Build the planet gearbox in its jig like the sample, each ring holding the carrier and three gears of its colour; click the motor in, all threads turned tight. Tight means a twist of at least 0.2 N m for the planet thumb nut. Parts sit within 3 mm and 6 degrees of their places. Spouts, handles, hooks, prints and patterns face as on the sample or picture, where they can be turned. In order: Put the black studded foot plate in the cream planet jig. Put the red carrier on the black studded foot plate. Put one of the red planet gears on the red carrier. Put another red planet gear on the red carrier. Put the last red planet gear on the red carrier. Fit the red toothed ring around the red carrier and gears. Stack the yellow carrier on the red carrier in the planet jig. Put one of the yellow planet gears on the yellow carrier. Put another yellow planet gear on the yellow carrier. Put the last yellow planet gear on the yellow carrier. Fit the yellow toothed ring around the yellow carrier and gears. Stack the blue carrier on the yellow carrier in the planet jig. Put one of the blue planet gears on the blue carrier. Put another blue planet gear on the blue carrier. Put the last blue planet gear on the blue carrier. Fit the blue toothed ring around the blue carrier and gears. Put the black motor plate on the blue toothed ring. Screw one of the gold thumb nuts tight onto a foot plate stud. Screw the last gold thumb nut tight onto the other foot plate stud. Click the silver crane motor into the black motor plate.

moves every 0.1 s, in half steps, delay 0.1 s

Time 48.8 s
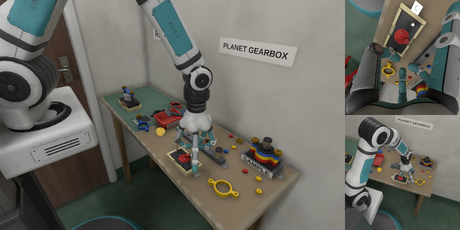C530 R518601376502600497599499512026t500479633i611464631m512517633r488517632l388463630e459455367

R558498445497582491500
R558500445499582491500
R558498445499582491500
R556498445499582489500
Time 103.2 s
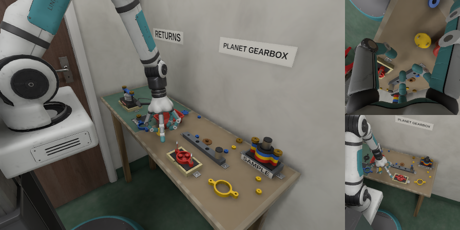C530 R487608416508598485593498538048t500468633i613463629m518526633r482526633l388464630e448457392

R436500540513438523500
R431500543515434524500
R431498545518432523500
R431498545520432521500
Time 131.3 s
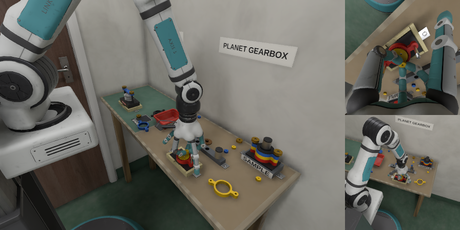C530 R510613383500600500582500557011t500487632i600468640m509510632r493511632l411471645e464460371

R500506500
R500502500
hold
Rm496496497r502495496
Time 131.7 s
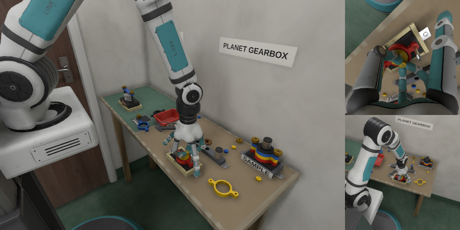C530 R510614383500600500582500557011t500487632i600468640m509511632r493511632l411471645e465461371

hold
Rt500503498m498498498r501497498
Rt500499500m501500500r501500500
R499496497r501501500
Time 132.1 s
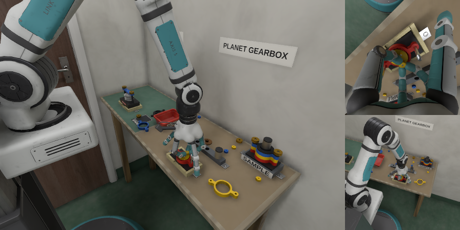C530 R510614383500600500582500557011t500487632i600468640m508511632r492511632l411471645e465461371

Rt500499500m501500500r500501500
Rm501501500
R500498500t500499499r499501499
Rt500495499i501500499m503505499r497504499l498500499
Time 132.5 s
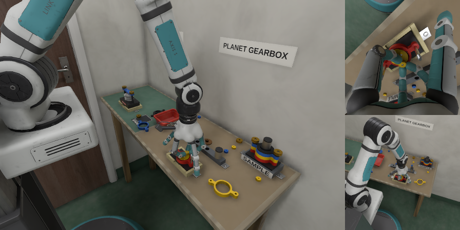C530 R510614382500600500582500557014t500485632i600468640m510512633r492512632l411471645e465461371

Rt500493500i507498495m503505500r496505500l488496494
Rt500495501i508497494m502504500r497504501l484495491
Rt500498501i509497493r498502501l485495490
R499494497i506498495l489497492
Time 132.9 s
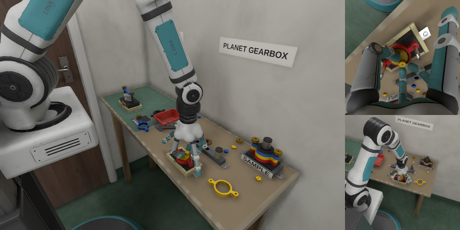C530 R510614383500600500582500557025t500479632i605466636m512516632r489516632l401468640e465461371

R499486497i504499496l491497492
R502468501i504499496
R505448504502498501500l496499496
R515440513503496503500
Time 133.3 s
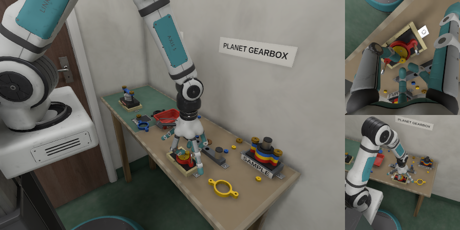C530 R511609383500600500582500557026t500479633i609465633m512517632r488517632l389464631e463459370

R532448523507492504500
R553464538511488506500
R570482550513486506500
R580494558515484507500
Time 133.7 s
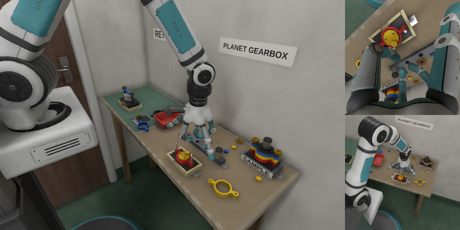C530 R519599389497600506578499562026t500479633i609465633m512517632r488517632l388464629e460456369

R583500561515484505500
R574506556515486505500
R562514548513486504500
R546520534512488502500
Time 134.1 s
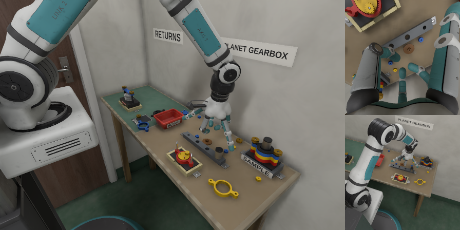C530 R536600402491598515571496571026t500479633i609465633m512517632r488517632l388464629e470466373

R527520519
R513516506504498499500
hold
hold
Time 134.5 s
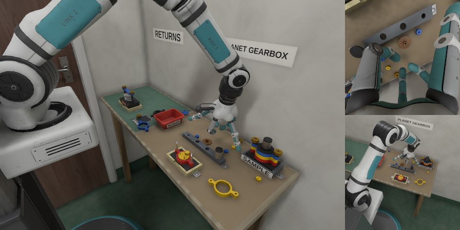C530 R541604406489598519567494574026t500479633i609465633m512517632r488517632l388464629e477473375

R498498499
hold
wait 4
R500498506
R503502518
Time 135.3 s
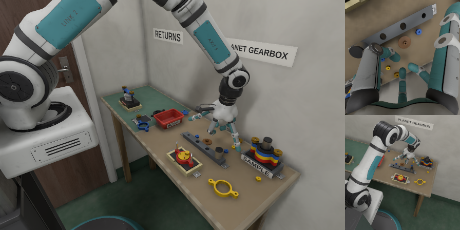C530 R541605406489598519567493574026t500479633i609465633m512517632r488517632l388464629e477473375

R507512538
R509522556
R510530566
R509534564
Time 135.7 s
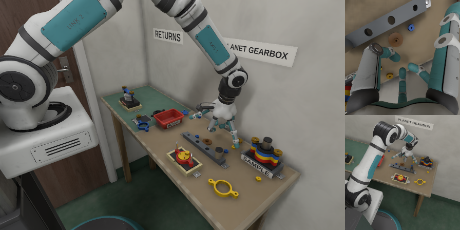C530 R543607414489598519567493574026t500479633i609465633m512517632r488517632l388464629e479477379

R506528546
R502516526
R501510509
R499510502
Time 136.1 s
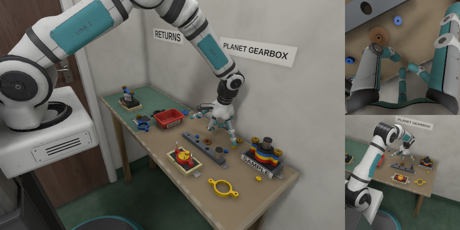C530 R545614425489598519567493574026t500479633i609465633m512517632r488517632l388464629e481483385

R499510497
R499506497
R496502499
R493500502
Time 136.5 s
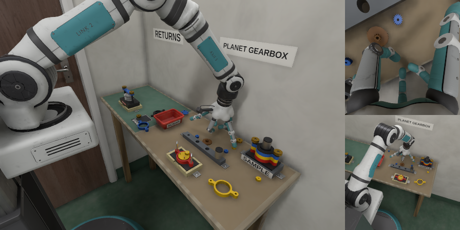C530 R545615425489598519567493574026t500479633i609465633m512517632r488517632l387463629e482485385

R488500505
R483500507l502500502
R480500508
R480498508
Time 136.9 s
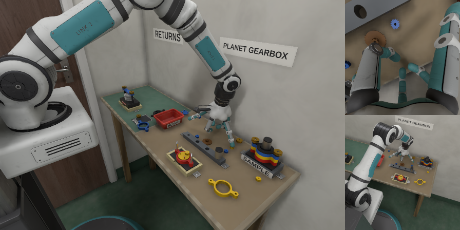C530 R542616426489598519567493574026t500479633i609465633m512517632r488517632l386463628e481484386

R485498506
R491498503l503501503
hold
R498496499
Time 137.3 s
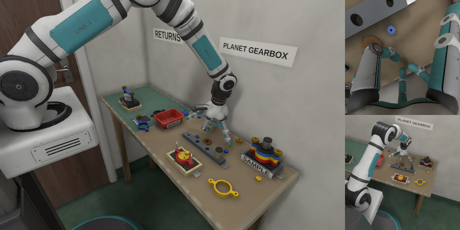C530 R540616428490598519567493574026t500479633i609465633m512517632r488517632l386463628e480482387

R499490497
R499484497
hold
Rl499500499
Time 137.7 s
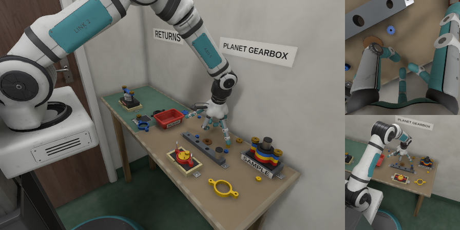C530 R540614428489598519567493574026t500479633i609465633m512517632r488517632l388464630e479481386

hold
hold
R501488498
R501480496498502499500
R507482485496508499500
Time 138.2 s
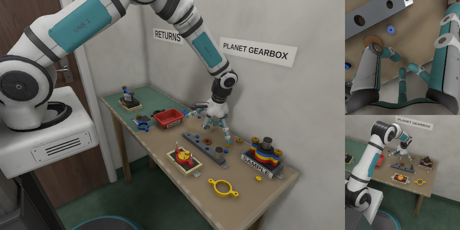C530 R540612427489598519568493573026t500479633i609465633m512517632r488517632l388464629e479481386

R512488475492516499500
R523494455488526498500
R534496442486534498500
R540498429484538497500
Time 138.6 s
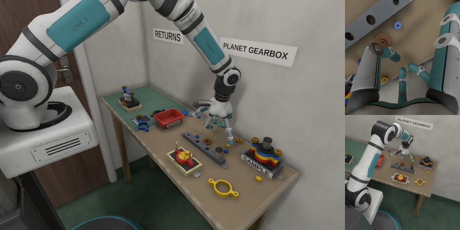C530 R544610420493599514578497563026t500479633i609465633m512517632r488517632l388464629e479479384

R541500427483538494500
R536504434483534494500
R528510446487530496500
R518516464491522495500
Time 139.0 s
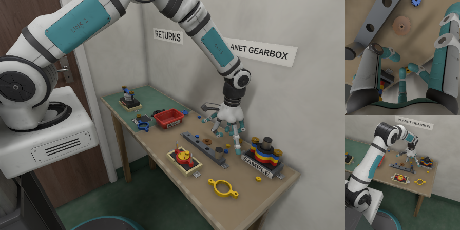C530 R552611406498600503591501541026t500479633i609465633m512517632r488517632l388464629e481480380

R511518480495512496500
R502512492
R499504497498502499500
hold
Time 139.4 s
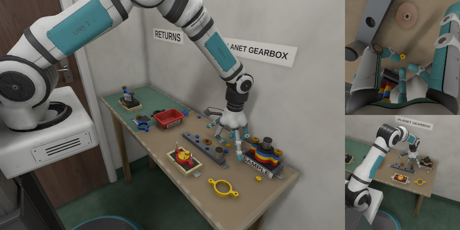C530 R555614402499600500594500533026t500479633i609465633m512517632r488517632l388464629e483483379

hold
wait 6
R499500497
R499506497
R498516499
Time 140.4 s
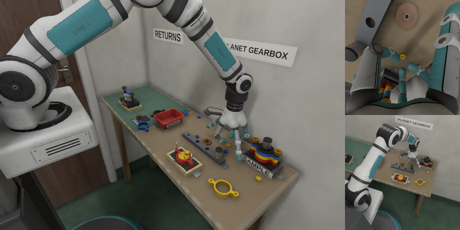C530 R554615402500600500595500532026t500479633i609465633m512517632r488517632l388464629e483483379

R500526500
R500532500
R499526497
R499514497t500502500m499499500r500499500
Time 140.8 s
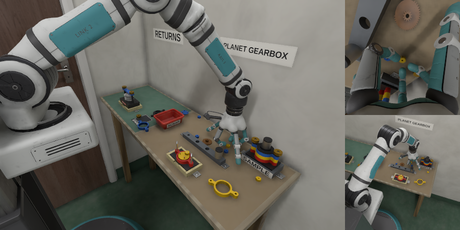C530 R555619402500600500595500532026t500479633i609465633m512517632r488517632l388464629e485486380

R498508499t500505500m497497500r502496500
R498506499t500505500
Rt500505500m497496500r503496500
Rt500505500m497496500r503496500
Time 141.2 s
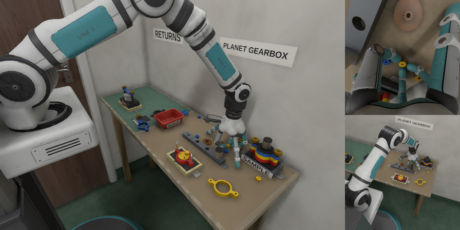C530 R555623402500600500595500532021t500482633i609465633m511515632r489515632l388464629e486488380

Rt500505500m497496500
Rt500503500m497496500r503496500
Rt500502499m499499499r501499499
Rt500504496i501499499m498497497r502497497l504501503
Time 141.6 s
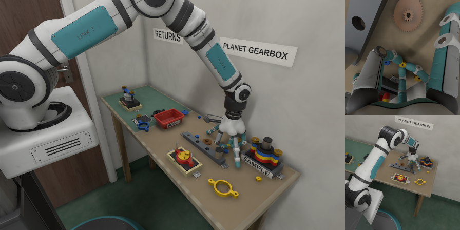C530 R555623402500600500595500532012t500487634i609465633m508512634r491511633l388464629e486488380

Rt500507494i498500502m497495495r504496495l506502505
Ri495501504l506502505
Ri494502505m496494495r504495496l506502505
R498490499i493502505l506502505
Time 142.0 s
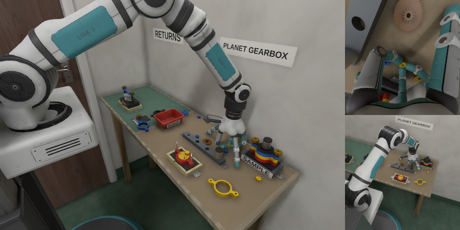C530 R554623402500600500595500532011t500488632i607465634m508511632r492511632l393465634e486488380

R499478497i494502505l506502504
R497456497500506500500l506502504
R491434495500516500500i495502503l507502504
R478418491500536500500i497501502l507502504
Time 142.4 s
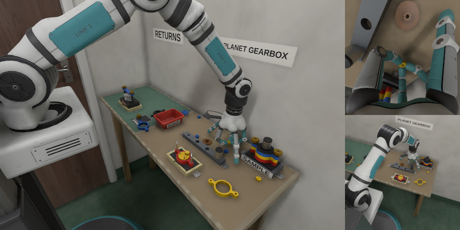C530 R554618402500600500595500531011t500487632i602467639m508511632r492511632l399467638e484485380

R464412486500554500500l507502504
R452422480500570500500i497501502l506502503
R442438477500580500500
R437462475500584500500i498501501l504501502
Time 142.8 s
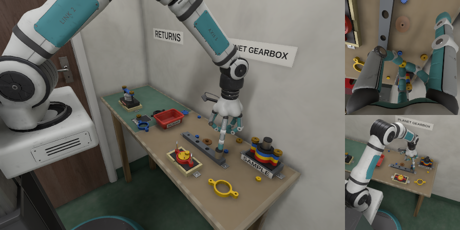C530 R546600399500600500599500487011t500487632i597468641m508511632r492511632l408470643e475471376

R437482475499586502500
R435494473499586502500i499500500
R435498473500584500500i498501501
R435498473498584499500
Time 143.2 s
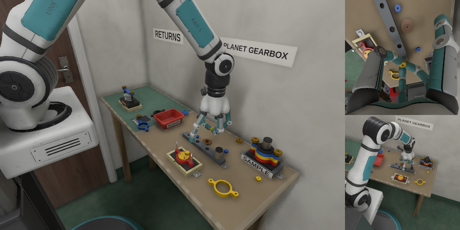C530 R534596394500600500577500436011t500487632i596469642m508511632r492511632l410471644e465461373

R435498475499584502500i497501502
R437498475500586500500
R437500473500586500500
R437512473500584500500
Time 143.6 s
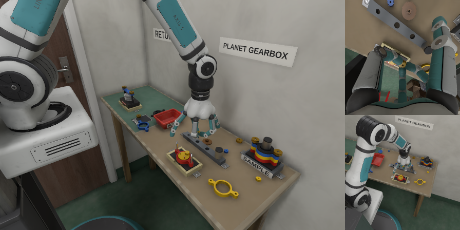C530 R519596388500600500517500401011t500487632i592470644m508511632r492511632l411471645e458455370

R437526475499582502500
R446542478499578502500
R457552482500568500500i501500499
R471546486500548500500
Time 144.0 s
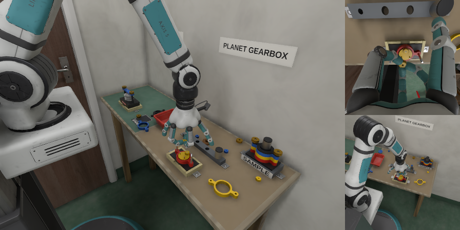C530 R508601384500600500465500406011t500487632i592470645m508511632r492511632l411471645e455453369

R483528493500528500500
R492512498i498500500
hold
Ri497501501
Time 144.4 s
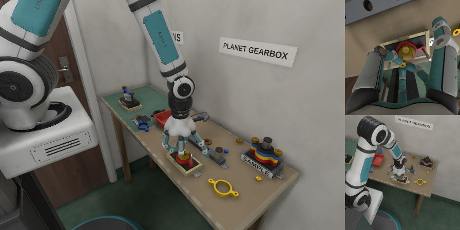C530 R504609382499600500444500417011t500487632i591470644m508511632r492511632l411471645e459456370

R499498497
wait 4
R500500500500502500500
R500504500501506498500
R500508500501506498500
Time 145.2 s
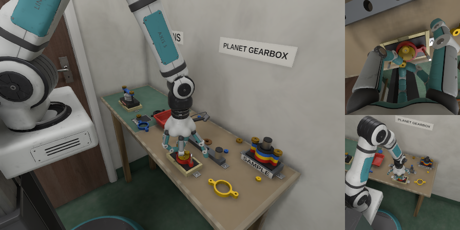C530 R504609382500600500444500417011t500487632i589471645m508511632r492511632l411471645e459456370

R498510499
R499510497
R499508497
R501508498
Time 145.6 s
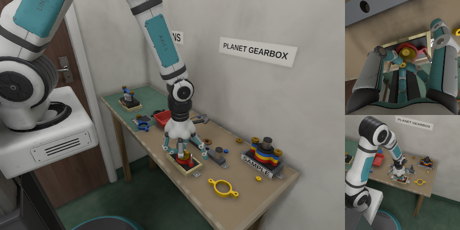C530 R504611382500600500441500419011t500487632i589471645m508511632r492511632l411471645e460457370

R500508500
R498508499
R496508499
R497506497
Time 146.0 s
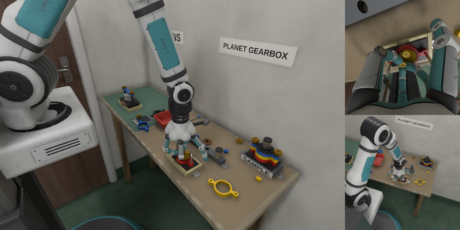C530 R504613382500600500441500419011t500487632i589471645m508511632r492511632l411471645e462458371

R499502497
hold
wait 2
Rt500503498m497497497r502498498
Rt500500501m500499500r500499500
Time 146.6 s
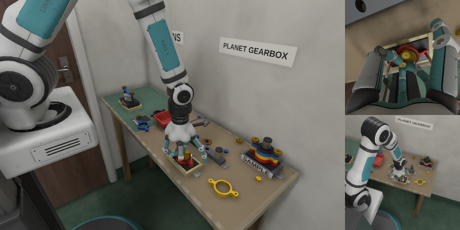C530 R504614382500600500441500419011t500487632i589471645m508511632r492511632l411471645e463459371

R499496497t500499500m500501500r500501500
Rm501501500r500501500
Rt500499499r500501500
R500498500t500498499i502499499m501501499r499501499l498500499
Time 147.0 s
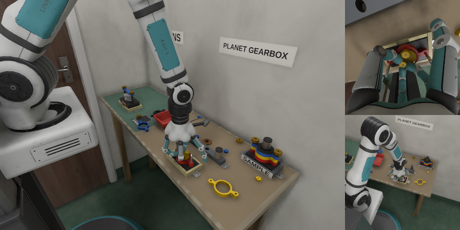C530 R504614382500600500441500419014t500486633i589471645m509513633r491512633l411471645e462459371

Rt500494499i503499499m503504499r497504499l497499499
Rt500494500i512496494m504505500r496505500l487496493
Ri513496492m502504501r497504501l484495490
Ri513496491l485495490
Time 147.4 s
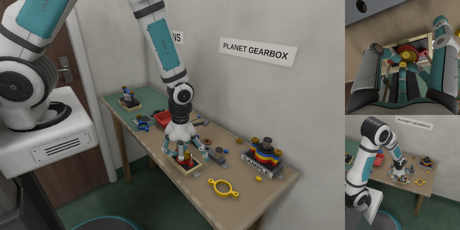C530 R504614382500600500441500419022t500481632i594469643m511515632r489515632l406470643e462459371

R499490497i511496491l489496491
R501478498i509497493l492498494
R505458497i507498495l495498496
R515444494501500503500i504499497
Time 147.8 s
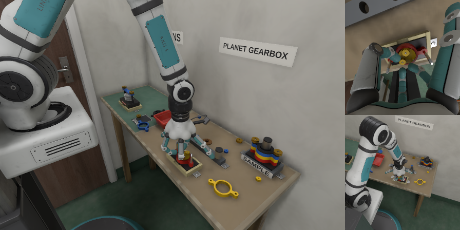C530 R504611382500600500441500419026t500479632i610464632m512517633r488517633l389464631e461457370

R536448486502500507500
R562462478503502509500
R590480468505502512500l499500499
R607494461504502514500
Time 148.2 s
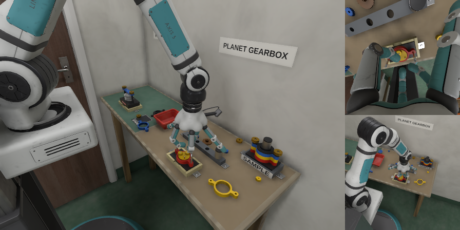C530 R514601379495600502441499419026t500479632i612464630m512517633r488517633l388463630e458455367

R617502458503502516500
R615508457504502514500
R600526463505502512500
R581540472503502509500
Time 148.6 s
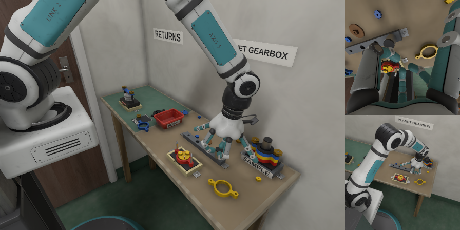C530 R538602371484599505440495420026t500479632i612464630m512517633r488517633l389464631e474467362

R552536481502500507500
R529524488501500503500
R510510495
R500502500
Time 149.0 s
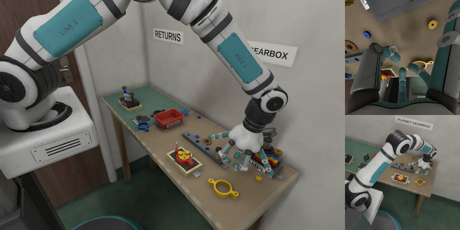C530 R548609367479597507440493420026t500479632i612464630m512517633r488517633l389464631e485480360

R497498501
hold
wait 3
R497496501
hold
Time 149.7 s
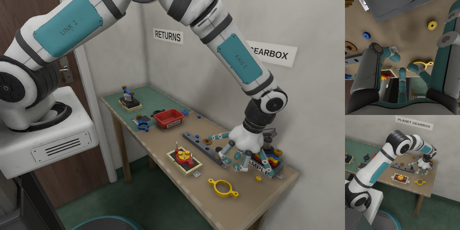C530 R548609367479598507440493420026t500479632i612464630m512517633r488517633l389464631e485481360

hold
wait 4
R491498501
R485500501
R473508504
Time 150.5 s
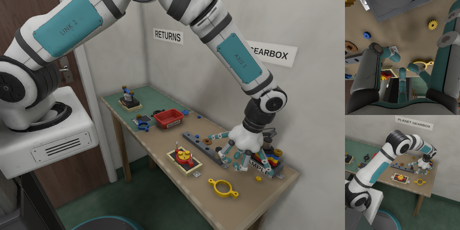C530 R548609367479598507440493420026t500479632i612464630m512517633r488517633l389464631e485480360

R463518505
R467518504
R480512502
R491512501
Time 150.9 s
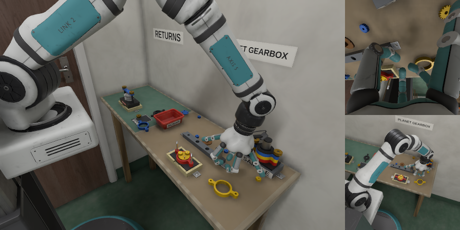C530 R542612368479598507440493420026t500479632i612464630m512517633r488517633l389464631e483478360

R496512501
R498510499
R498506499
R495502496i501499499
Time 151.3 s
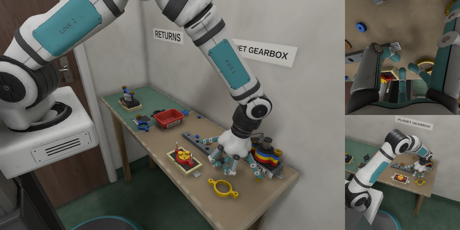C530 R541615368479598507440493420026t500479632i612464630m512517633r488517633l389464631e484479361

R491500495i501499499
R486500491i501500499
R481500487i501500499
R478498484i501500499
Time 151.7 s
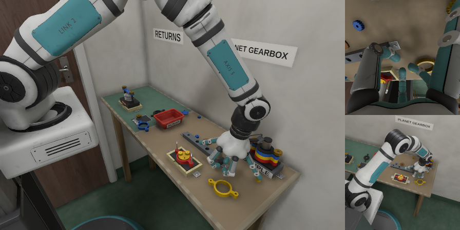C530 R539616368480598507440493420026t500479632i614462628m512517633r488517633l389464631e484479360

R474498483
R476498484
R477498486
R485498489i501501499
